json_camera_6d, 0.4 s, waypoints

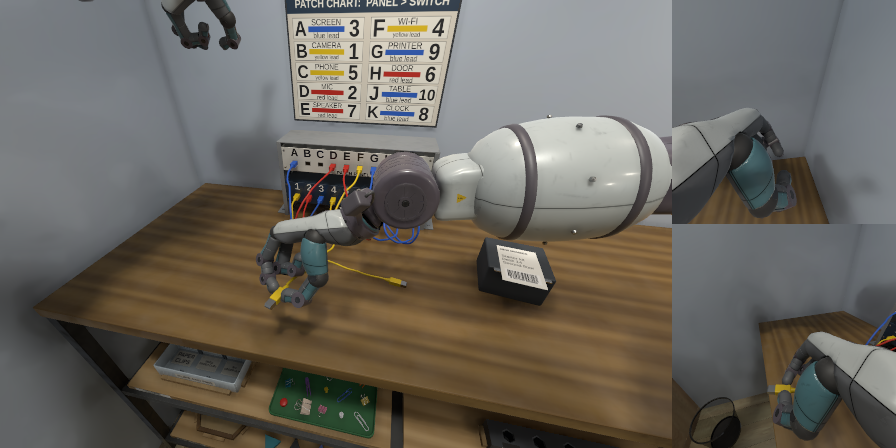R -91 114 431, -36 92 13, -75 -37 54, 3, tips 25 40 133, 27 70 135, 9 55 79. L -259 -375 586, 7 38 92, 100 4 -9, 14, tips 24 -34 133, 26 -82 135, 9 -54 92. Base. Head -5 34. Camera 458, 0 -83 -56
{"right": {"position": [-0.091, 0.114, 0.431], "rotation": [-0.550, -0.099, -0.829, -0.753, -0.371, 0.544], "gripper": 0.003, "thumb": [0.025, 0.040, 0.133], "index": [0.027, 0.070, 0.135], "middle": [0.009, 0.055, 0.079]}, "left": {"position": [-0.259, -0.375, 0.586], "rotation": [0.074, -0.925, 0.374, 0.995, 0.044, -0.089], "gripper": 0.014, "thumb": [0.024, -0.034, 0.133], "index": [0.026, -0.082, 0.135], "middle": [0.009, -0.054, 0.092]}, "base": [0.000, 0.000, 0.000], "head": [-0.086, 0.592]}

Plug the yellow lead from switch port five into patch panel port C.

{"right": {"position": [-0.087, 0.070, 0.439], "rotation": [-0.706, -0.195, -0.681, -0.544, -0.466, 0.698], "gripper": 0.000, "thumb": [0.026, 0.049, 0.130], "index": [0.029, 0.063, 0.132], "middle": [0.009, 0.055, 0.079]}, "left": {"position": [-0.259, -0.376, 0.586], "rotation": [0.074, -0.925, 0.373, 0.995, 0.044, -0.090], "gripper": 0.014, "thumb": [0.024, -0.034, 0.133], "index": [0.025, -0.082, 0.135], "middle": [0.009, -0.054, 0.092]}, "base": [0.000, 0.000, 0.000], "head": [-0.085, 0.592]}
